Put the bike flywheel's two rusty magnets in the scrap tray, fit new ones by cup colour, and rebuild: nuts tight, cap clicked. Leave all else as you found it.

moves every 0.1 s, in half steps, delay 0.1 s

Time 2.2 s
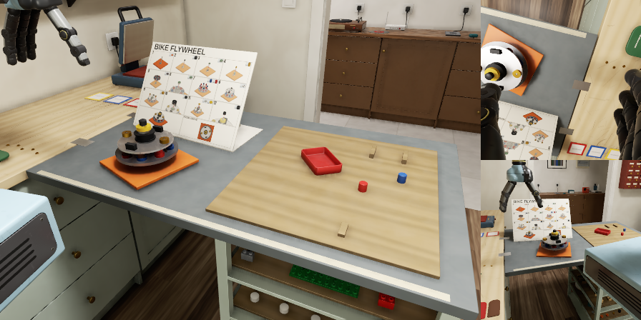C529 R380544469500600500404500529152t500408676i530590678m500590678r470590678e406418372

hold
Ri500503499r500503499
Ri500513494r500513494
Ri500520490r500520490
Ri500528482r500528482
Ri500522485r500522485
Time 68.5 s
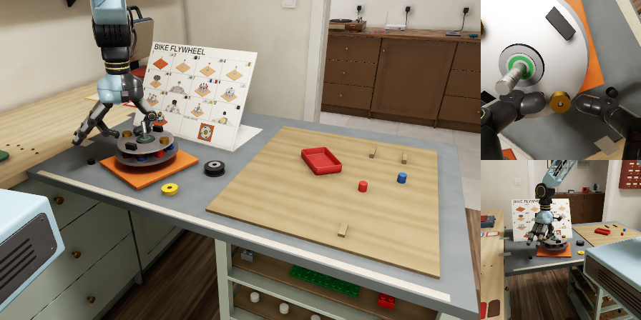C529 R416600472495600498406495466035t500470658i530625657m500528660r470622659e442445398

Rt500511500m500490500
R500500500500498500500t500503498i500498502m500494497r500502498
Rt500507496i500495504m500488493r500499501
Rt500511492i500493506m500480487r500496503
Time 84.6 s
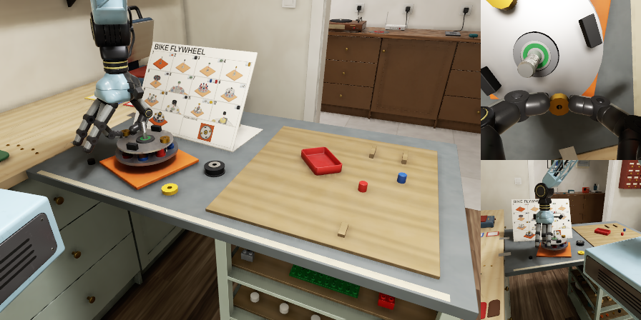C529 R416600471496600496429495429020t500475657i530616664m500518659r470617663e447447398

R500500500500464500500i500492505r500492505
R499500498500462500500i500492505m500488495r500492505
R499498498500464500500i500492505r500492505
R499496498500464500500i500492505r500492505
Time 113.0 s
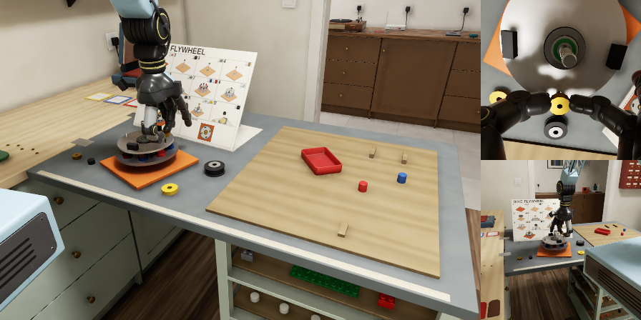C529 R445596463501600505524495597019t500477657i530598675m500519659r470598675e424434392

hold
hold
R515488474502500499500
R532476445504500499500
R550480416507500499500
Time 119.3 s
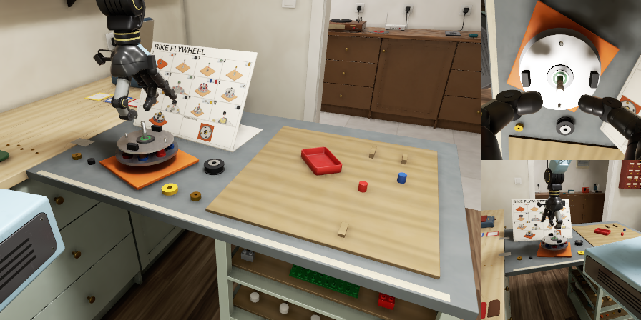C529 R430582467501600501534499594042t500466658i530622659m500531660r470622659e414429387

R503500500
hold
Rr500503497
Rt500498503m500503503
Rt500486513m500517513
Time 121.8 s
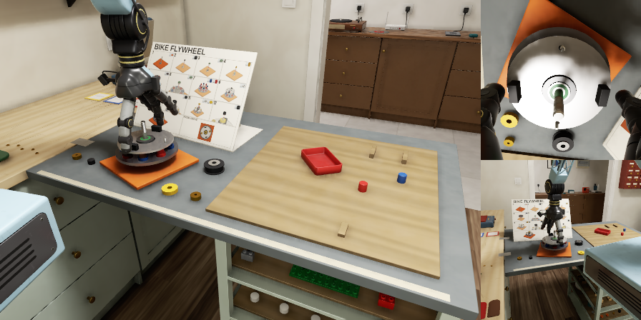C529 R430595467501600501531498595148t500414676i530623658m500585678r470624657e416435395

Rt500510500m500491500
R500500500501498502500t500510500m500490500
Rt500504500m500499500
Rt500500501i500499500m500494502r500499501
Rt500508503i500496503m500483503r500497503
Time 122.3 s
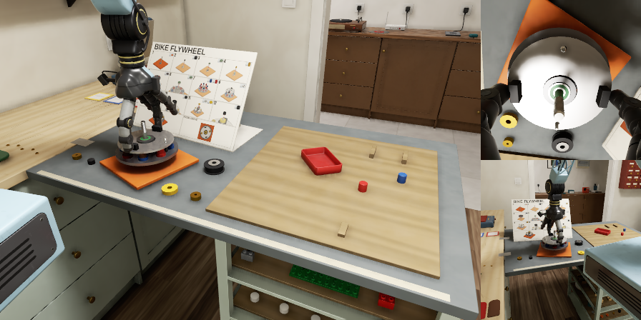C529 R430595467500600502530498595131t500421676i530624658m500576678r470624657e417435395

R500500500500498500500t500516504i500493506m500471503r500494505
Ri500493506r500492506
Rt500520502i500494504m500471501r500492506
Ri500494504r500492506
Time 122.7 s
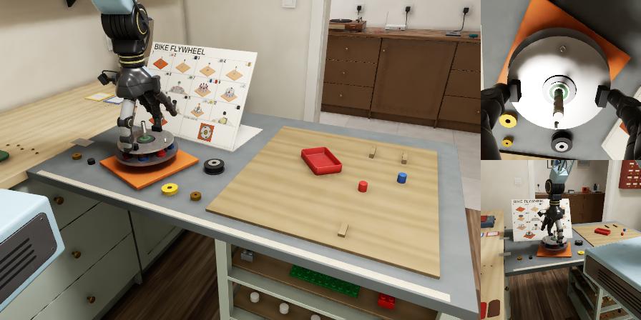C529 R430595467500600502529498596128t500421677i530615665m500573679r470619661e417435395

Ri500495503r500492505
Ri500493504r500492505
R500492500i500493504r500492505
R500478500i500493504r500494504
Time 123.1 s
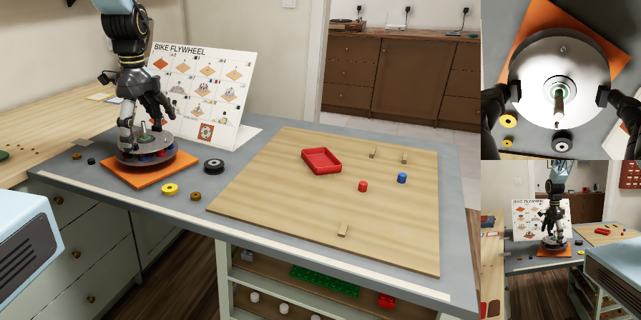C529 R430595467500600502529498596128t500422676i530608670m500573679r470610667e417435395

R500462500i500494503r500494504
R502450499i500495503r500494504
R500442500i500496502r500493504
R500442500i500496502r500493504
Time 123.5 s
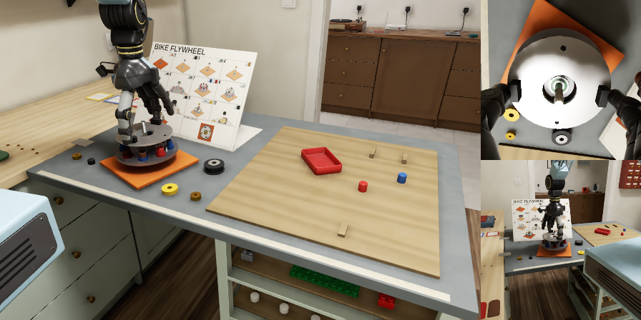C529 R430588467500600502529498596128t500422676i530600674m500573679r470602672e417431390

R489438509
R475432523
R450456547
R426502570499500498500
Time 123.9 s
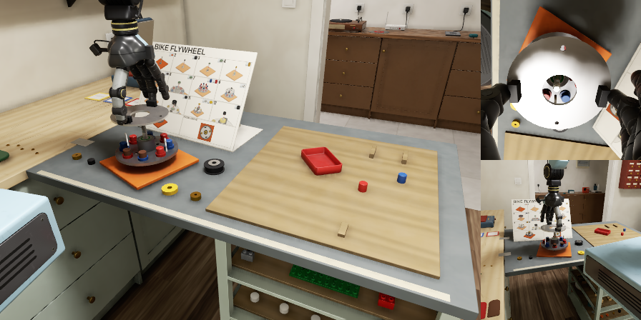C529 R428574470500600502529498596128t500422676i530597676m500573679r470596676e414426384

R413542583
R412558584
R418566576
R424578571
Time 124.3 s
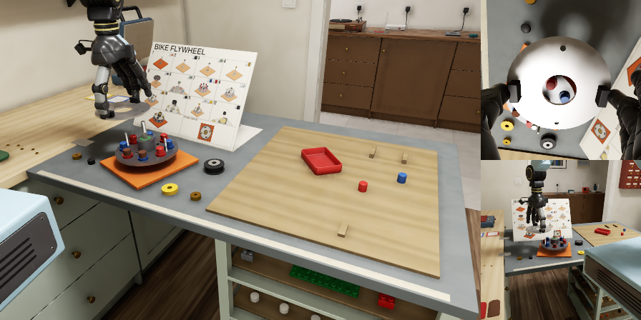C529 R411580486501600501529499596128t500422676i530597676m500573679r470595676e406436397

R430590566
R437598558
R452592545
R470576530
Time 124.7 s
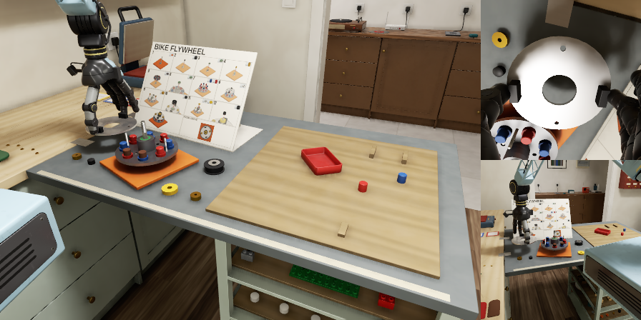C529 R395599500501600500529499596128t500422676i530597676m500573679r470595676e398453412

R484546516
R495518504
hold
hold
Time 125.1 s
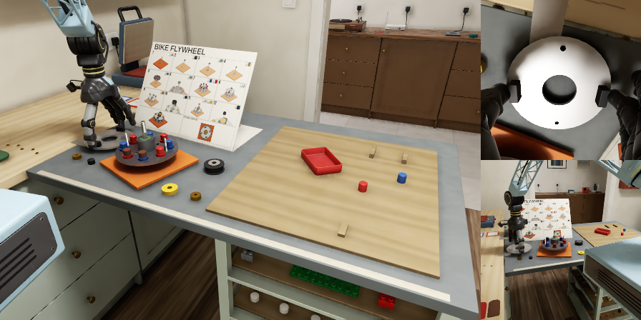C529 R390610504501600501529499596128t500422676i530597676m500573679r470595676e395463418

hold
hold
hold
R500500500
R500502500
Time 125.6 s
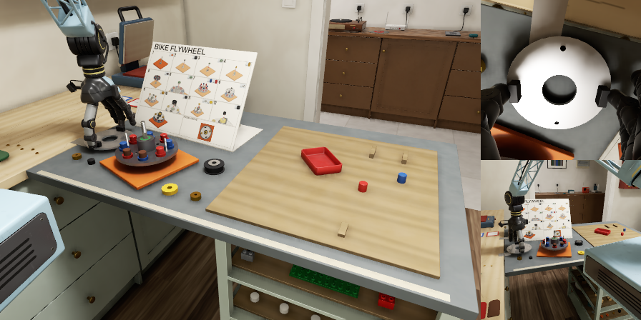C529 R391610504501600502529498596128t500422676i530597676m500573679r470595676e395462418

R500506500
R502506499
R502508499
R500506500
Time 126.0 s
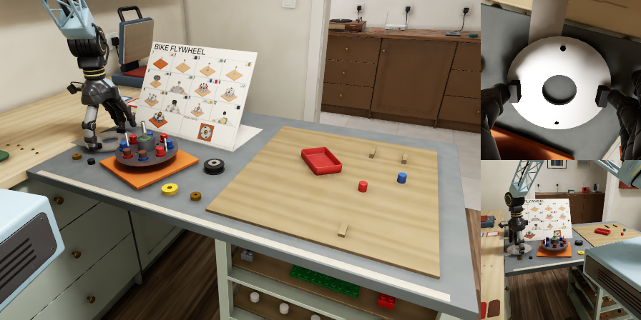C529 R391612504501600502529498596128t500422676i530597676m500573679r470595676e395463418

R500506500
R500506500
R500498500
hold
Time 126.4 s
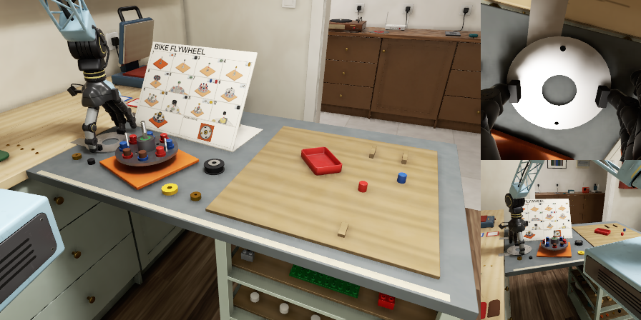C529 R391613504501600502529498596128t500422676i530597676m500573679r470595676e395464419

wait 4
Rt500518503i500499500m500475502r500499500
Rt500508502m500489502
Rt500499500i500501500m500500501r500501500
R502500499500498500500i500501500m500501500r500501500
Rt500499500
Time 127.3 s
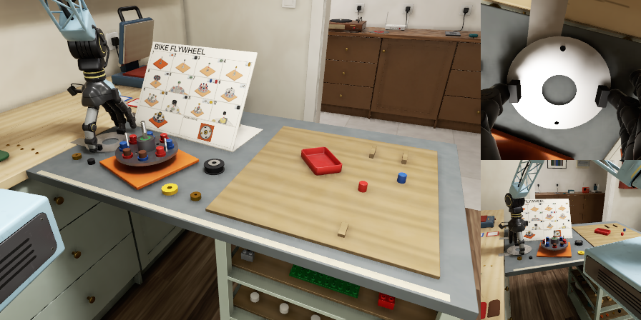C529 R390613505501600502529498596130t500421676i530596676m500574679r470595676e395464419

Rm500501500
Rt500498500m500501500
Rt500494500i500505497m500507500r500505497
Rt500491500i500515491m500510499r500516491
Rt500493500i500517490r500517490
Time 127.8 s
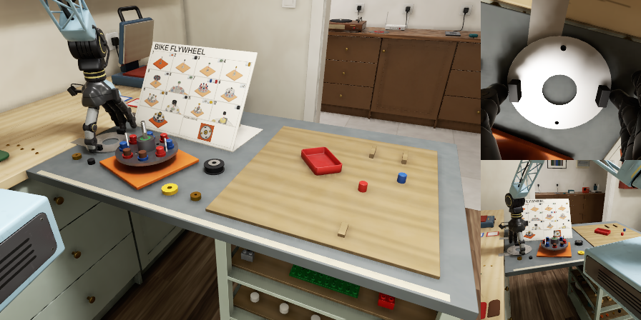C529 R391613504501600502528498596140t500416676i530599675m500579679r470598675e395464419

R500496500t500502500i500523484m500499499r500524483
R500484500t500508500m500493500
R502470499t500511500m500489500
R511452488t500509500i500504496m500489500
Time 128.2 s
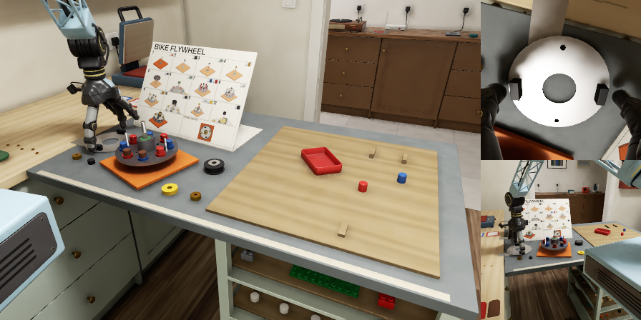C529 R391611505501600502528498596139t500417676i530622659m500579678r470622659e395463418

R524440475t500507500m500489500
R545434457t500506500i500501499m500489500
R562434440498500501500t500506500m500489500
R573434431t500507500m500491500
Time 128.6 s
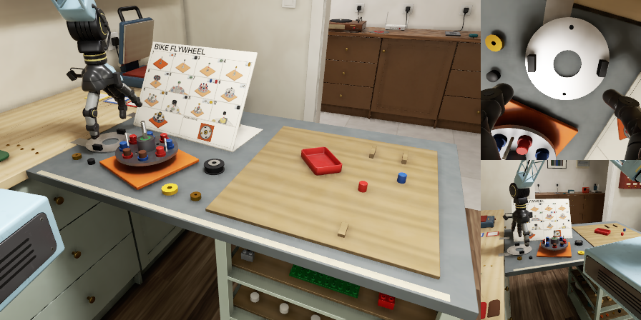C529 R398598498501600502528497596117t500425676i530625657m500566678r470624657e399453412

R574434430t500508500m500496500
R572436430497500500500t500509500m500497500
R572438430t500509500
R573438431t500499500i500499501m500495500r500500501
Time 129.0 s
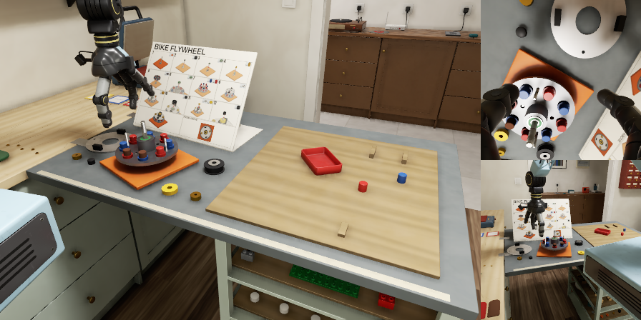C529 R413584482500600502528498596103t500434676i530625657m500559678r470624657e407437398

R570440434496500501500t500504500i500495504m500486499r500496504
R559450446t500500499i500499500m500499500r500500501
R543464461t500504499i500501499m500503500
R523480478t500504499r500502498
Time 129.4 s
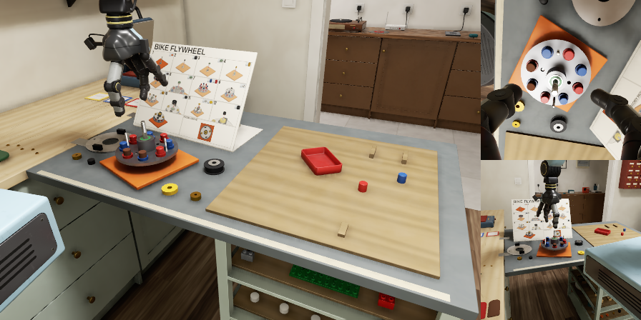C529 R427572469499600501528499596093t500436676i530622659m500552678r470624658e414426384

Rt500503500m500504500
hold
Rr500503497
R500498500t500502500m500498500r500502498
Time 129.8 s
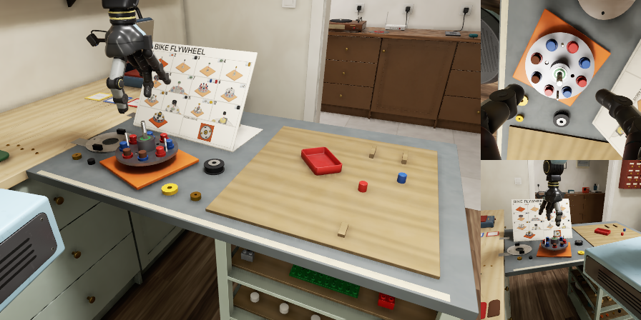C529 R428571468500600501528500596095t500439676i530625657m500558678r470622659e415424381

R500490500500496500500t500505500m500495500
R499482498500488500500t500509500m500491500
R496490493500470500500t500511500m500489500r500503497
R493506488500452500500t500509500m500488500
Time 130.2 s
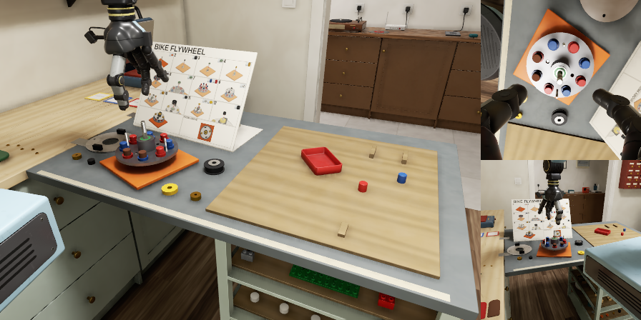C529 R428568467500600501522500598084t500445676i530625657m500552678r470621660e415424380

R490520488500442500500t500508500m500488500
R491522486500442500500t500509500m500488500
R493522488500442500500t500511500m500488500
R493524488500442500500t500512500m500488500
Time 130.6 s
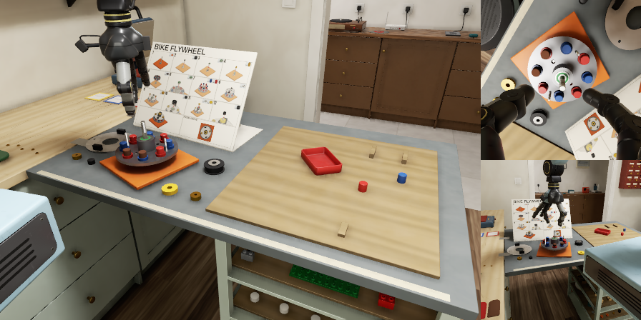C529 R426572465500600500479500598060t500454676i530625657m500538678r470621661e419424380

R491526486500442500500t500512500m500494500
R491526486501444502500t500512500m500495500
R491526486501444502500t500502499m500496499
R491526486500444500500t500506498i500496504m500487497r500502498
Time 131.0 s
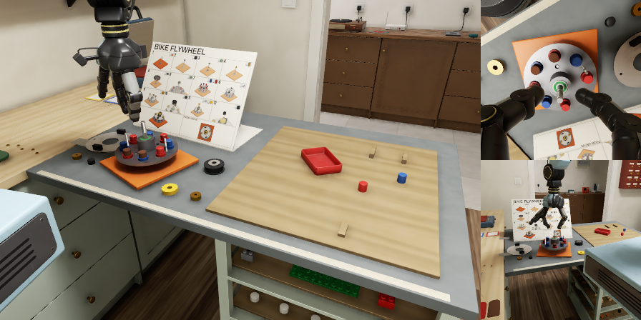C529 R424578462499600501439499580038t500468676i530625657m500529678r470621661e423425381

R491524489500442500500t500502500i500500501m500498500r500504496
R493524488500442500500t500503500m500498500r500504496
R491526486501444502500t500509498i500498502m500490497r500502499
R490526488501444502500t500501501i500501499m500502501r500505496
